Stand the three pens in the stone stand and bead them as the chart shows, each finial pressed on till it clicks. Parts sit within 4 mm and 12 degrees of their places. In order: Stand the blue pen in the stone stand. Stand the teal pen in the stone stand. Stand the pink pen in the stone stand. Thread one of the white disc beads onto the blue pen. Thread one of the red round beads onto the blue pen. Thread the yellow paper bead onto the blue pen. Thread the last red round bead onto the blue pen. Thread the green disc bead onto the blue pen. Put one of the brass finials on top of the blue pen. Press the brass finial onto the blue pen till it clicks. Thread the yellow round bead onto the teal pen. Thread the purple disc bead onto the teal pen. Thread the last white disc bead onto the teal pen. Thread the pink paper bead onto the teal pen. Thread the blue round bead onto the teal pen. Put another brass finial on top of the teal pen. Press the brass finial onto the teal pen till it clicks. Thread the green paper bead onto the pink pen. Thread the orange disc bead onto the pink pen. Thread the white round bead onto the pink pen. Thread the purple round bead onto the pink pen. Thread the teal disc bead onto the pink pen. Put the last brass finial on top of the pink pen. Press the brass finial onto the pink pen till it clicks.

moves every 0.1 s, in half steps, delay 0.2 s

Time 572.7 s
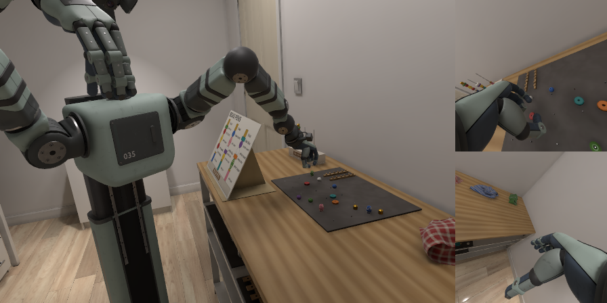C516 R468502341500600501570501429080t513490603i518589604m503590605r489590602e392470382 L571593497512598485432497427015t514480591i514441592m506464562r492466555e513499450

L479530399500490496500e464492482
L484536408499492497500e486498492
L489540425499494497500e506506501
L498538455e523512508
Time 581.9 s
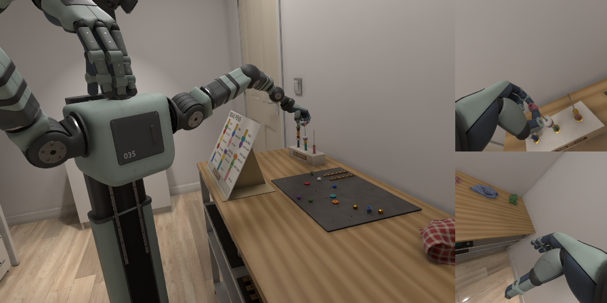C516 R469502342500600501570501429080t513490603i518589604m503590605r489590602e392471382 L589577593520596479414507449004t515474591i515451592m505462554r492464548e523511540

L497514501
L497524501
L497532501
L498534499
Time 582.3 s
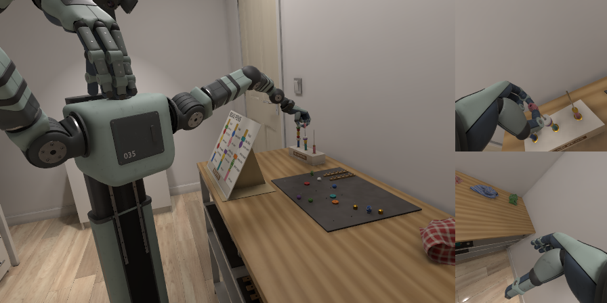C516 R468502342500600501570501429080t513490603i518589604m503590605r489590602e392471382 L589580593520596479414507449004t515474591i515451592m505462554r492464548e524514541

L497530501
L497524501
L498512499
L496502500
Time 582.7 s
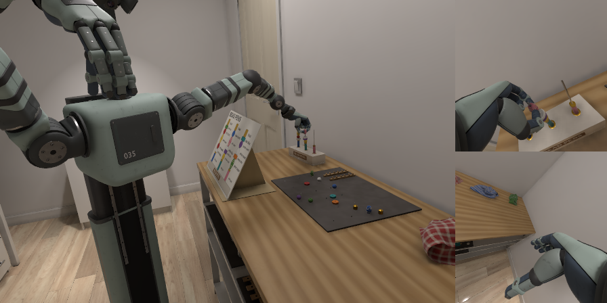C516 R469502342500600501570501429080t513490603i518589604m503590605r489590602e392471382 L589586594520596479414507449004t515474591i515451592m505462554r492464548e524516542

hold
hold
Lt500497499i500503498
Lt500499500i500501500
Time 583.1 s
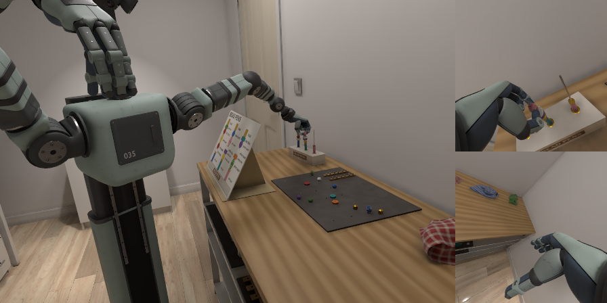C516 R469502342500600501570501429080t513490603i518589604m503590605r489590602e392471382 L589588594520596479414507449004t515474591i515451592m505462554r492464548e524517542

Lt500501500i500499500
hold
L498498499t500501500i500499500
Lt500501500i500499500
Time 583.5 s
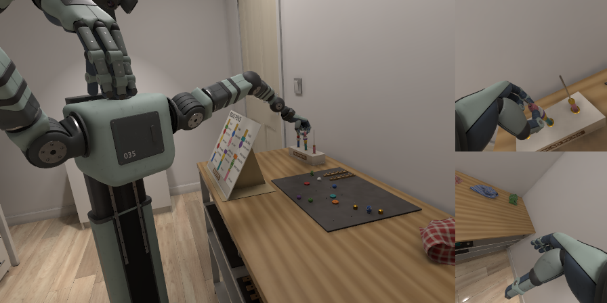C516 R469502342500600501570501429080t513490603i518589604m503590605r489590602e392471382 L589588594520596479414507449005t515475591i515451592m505462554r492464548e524517542

Lt500504500i500497500
Li499494500m500501502r500501502
Lm500501505r500501504
Lt499500500m500501506r500501505
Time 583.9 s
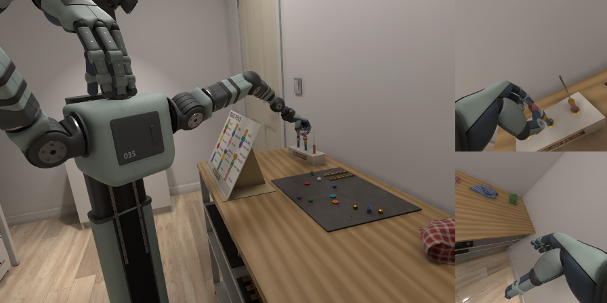C516 R469502342500600501570501429080t513490603i518589604m503590605r489590602e392471382 L589588594520596479414507449008t515477591i515449592m505462554r492464548e524517542

Lt500499500m500500505r500501504
Lr500501503
L496494500t500499500m500500502r500501502
L496474500r500500502
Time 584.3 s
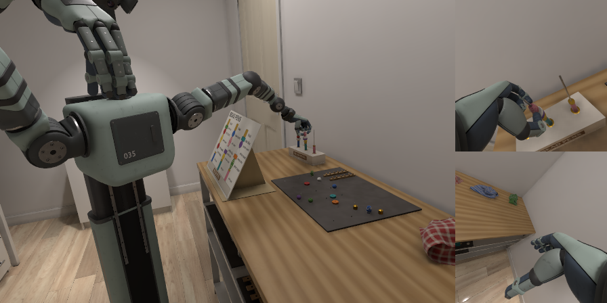C516 R469502342500600501570501429080t513490603i518589604m503590605r489590602e392471382 L589588594520596479414507449012t514479591i514444592m505464560r492466553e524517542

L497450497
L498434484500498500500
L499430467500494500500
L502452435499486502500
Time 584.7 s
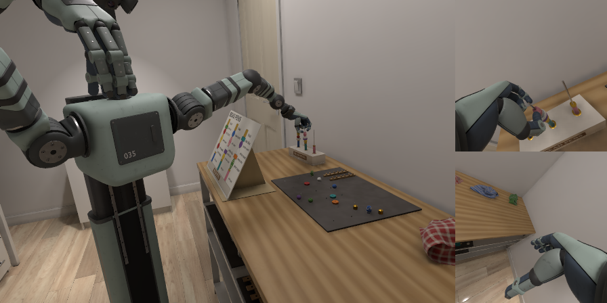C516 R469502342499600500570501429080t513490603i518589604m503590605r489590602e392471382 L589583593520596479414507449012t515478591i514444592m505464562r492466555e524515541

L505482406500480504500
L504504388500478504500
L502514387500478504500
L501522393499478506500
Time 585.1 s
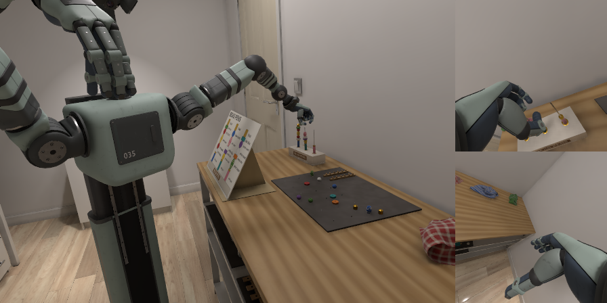C516 R468502342500600500570501429080t513490603i518589604m503590605r489590602e392471382 L590574578521596482420506440012t514478591i514443592m505464562r492466556e530499517

L500528397499478506500
L500536397500476504500
L500542397500476504500e501520389
L499546399499478506500
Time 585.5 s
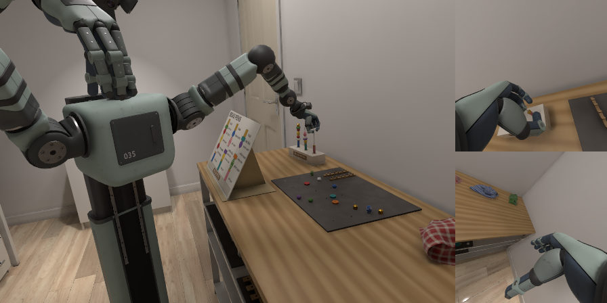C516 R469502342500600500570501429080t513490603i518589604m503590605r489590602e392470382 L591579554521597485432503427012t514478591i514443592m505464562r492466556e532497493

L501546400501478507500
L500546402502478505500
L500546402500478504500
L498546401500478504500
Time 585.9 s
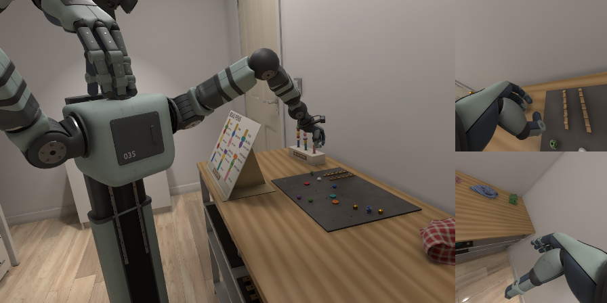C516 R469502341499600501570501429080t513490603i518589604m503590605r489590602e392470382 L591588535519598489443502418012t514478591i514443592m505464562r492466556e531501477

L499546403500478504500
L500548417500480504500
L501550433500484504500
L500546461499490502500
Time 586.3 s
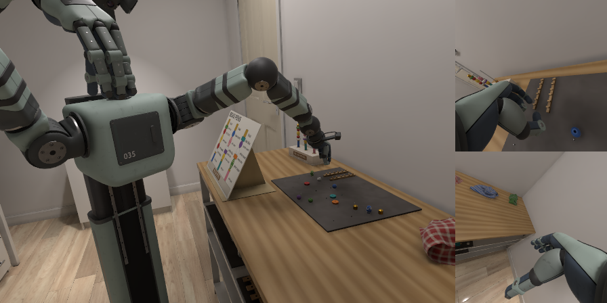C516 R468502342500600501570501429080t513490603i518589604m503590605r489590602e392470382 L592599512517598493459501409012t514478591i514443592m505464562r492466556e527509460

L498534484
L497518497
hold
hold
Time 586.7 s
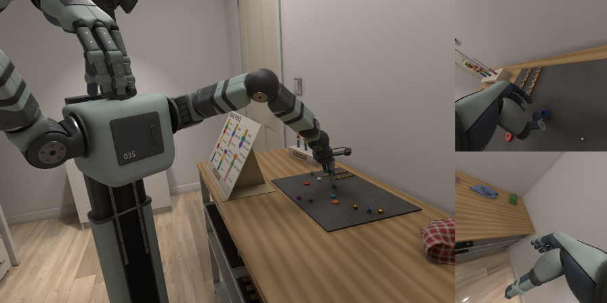C516 R469502342500600501570501429080t513490603i518589604m503590605r489590602e392470382 L592608504517598494465500406012t514478591i514443592m505464562r492466556e527515458

hold
hold
hold
L501498503
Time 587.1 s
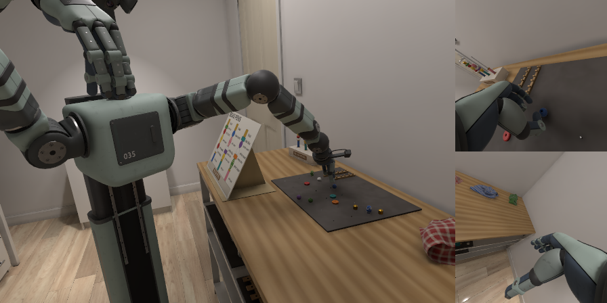C516 R468502341500600501570501429080t513490603i518589604m503590605r489590602e392470382 L592608504517598494465500406012t514478591i514443592m505464562r492466556e527515458

hold
hold
hold
L499510497e501516494
L502520495
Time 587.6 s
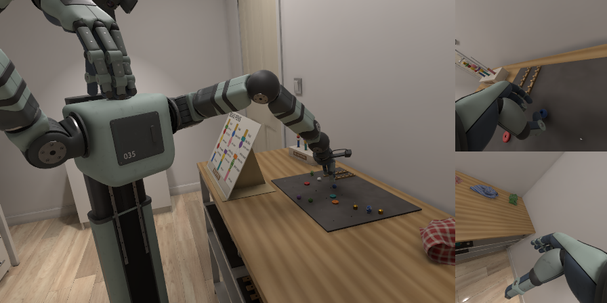C516 R468502342500600501570501429080t513490603i518589604m503590605r489590602e392470382 L592608504517598494465500406012t514478591i514443592m505464562r492466556e527515458

L502524495
L501522498
L497520501
L497516501
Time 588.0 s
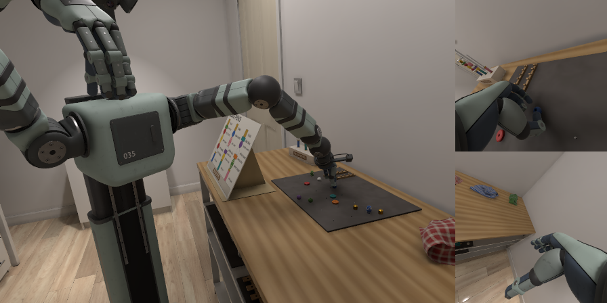C516 R468502341500600501570501429080t513490603i518589604m503590605r489590602e392470382 L593613503517598494465500406012t514478591i514443592m505464562r492466556e528519457

hold
hold
L497498501
hold
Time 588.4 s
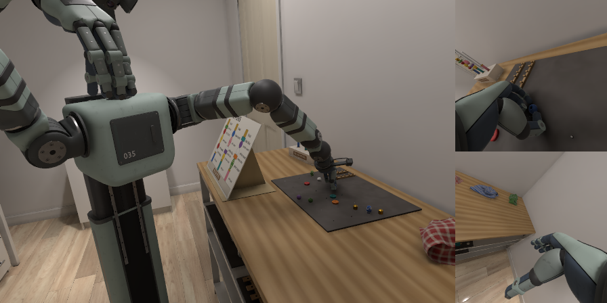C516 R468502342500600501570501429080t513490603i518589604m503590605r489590602e392470382 L593615503517598494465500406012t514478591i514443592m505464562r492466556e529521458

Lt500498500i500502500
Lt500495500i501506500
hold
Li501506500
Lt500500499
Li500503498r500500499
Lt500498498i500503497m500500498r500500497
